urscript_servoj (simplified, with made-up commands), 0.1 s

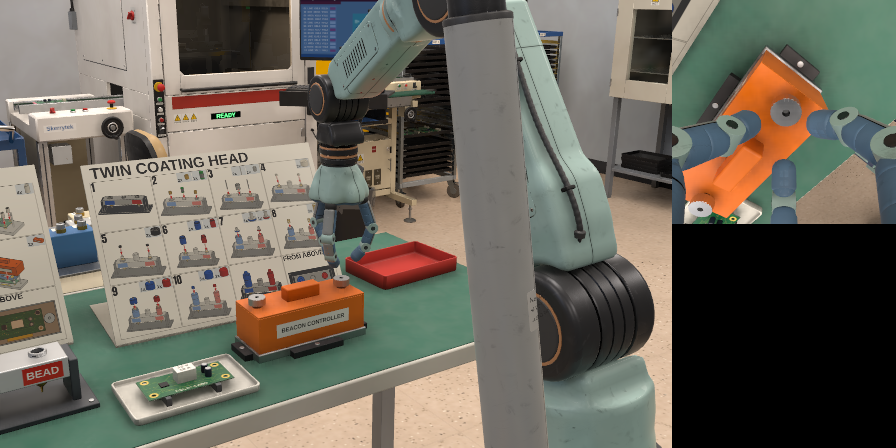R joints 17 13 100 3 57 167, 434 -137 992, -1 0 -100, -99 11 1, 36, tips 0 -26 146, 22 13 147, -22 13 147. Torso joints 227. Base. Camera -362 715 1394, 66 -70 -29, -73 -69 0
servoj([0.3040, 0.2330, 1.7524, 0.0541, 1.0007, 2.9176])
rq_move(191)
set_thumb([0.000, -0.026, 0.146])
set_index([0.022, 0.013, 0.147])
set_middle([-0.022, 0.013, 0.147])
set_torso([0.227])
set_base([0.000, 0.000, 0.0000])

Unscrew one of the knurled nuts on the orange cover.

servoj([0.3050, 0.2783, 1.7914, 0.0556, 0.9158, 2.9422])
set_thumb([0.000, -0.026, 0.147])
set_index([0.023, 0.013, 0.147])
set_middle([-0.023, 0.014, 0.147])
